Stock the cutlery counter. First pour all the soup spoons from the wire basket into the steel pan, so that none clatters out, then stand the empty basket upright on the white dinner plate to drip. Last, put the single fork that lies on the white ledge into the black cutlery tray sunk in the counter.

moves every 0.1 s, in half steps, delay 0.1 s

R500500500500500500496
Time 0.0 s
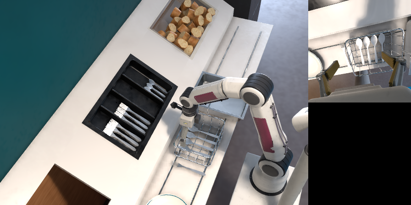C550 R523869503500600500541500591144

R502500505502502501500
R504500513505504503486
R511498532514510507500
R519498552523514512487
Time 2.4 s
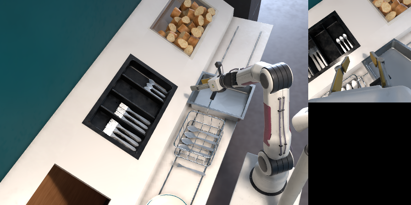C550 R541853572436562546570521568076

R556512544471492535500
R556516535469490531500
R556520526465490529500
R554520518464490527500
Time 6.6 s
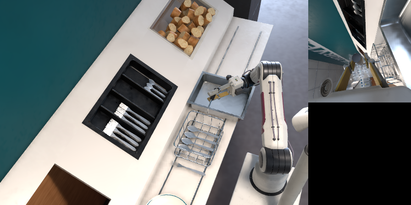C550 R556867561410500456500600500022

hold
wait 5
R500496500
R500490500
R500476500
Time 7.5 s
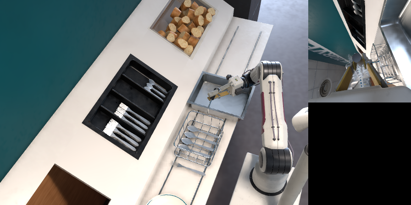C550 R556867561410501456500600501021

R500462500
R501448498
R501434498
R499424497491500504500
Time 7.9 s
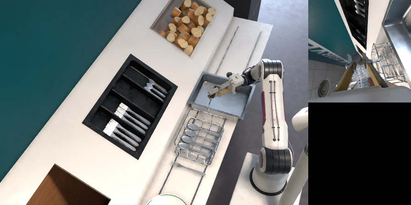C550 R556862561410503456502600503022

R499418497490498506500
R499420497
R499428497
R498444499
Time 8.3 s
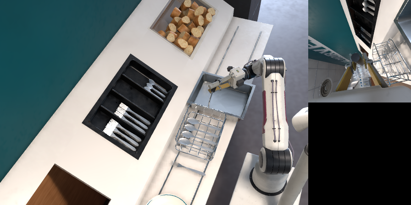C550 R556849561411501455501600501023

R498460499494502504500
R500478500
hold
hold
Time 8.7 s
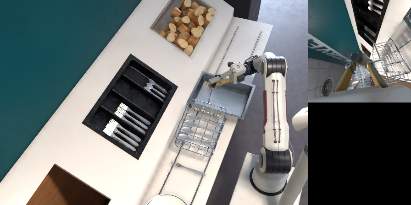C550 R556841561410500456500600501023

hold
R502494505495500502500
R506486514497500501500
R512470529503502499500
R520456541511504496500
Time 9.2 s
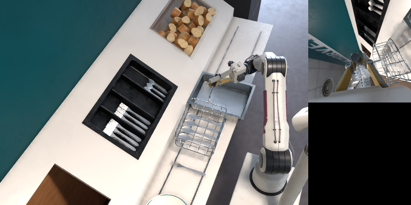C550 R556841562410501456501600501023

R530436555517506493500
R539420564523506489500
R546410568529506488500
R546406564533506488500
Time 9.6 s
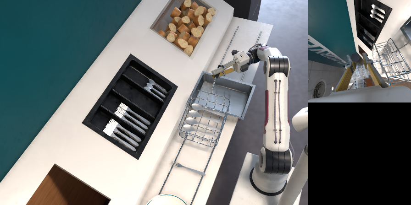C550 R561831570410512458507599513024

R546406556534506486500
R540410549536504487500
R535416542537502485500
R528422538537500485500
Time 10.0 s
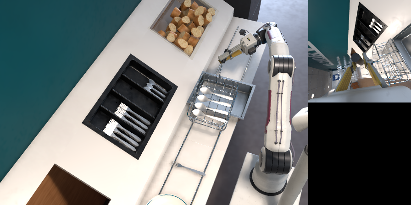C550 R569815580412531465518592535023

R522430531538500483500
R514438525539498484500
R507448517538496486500
R503456513538492486500
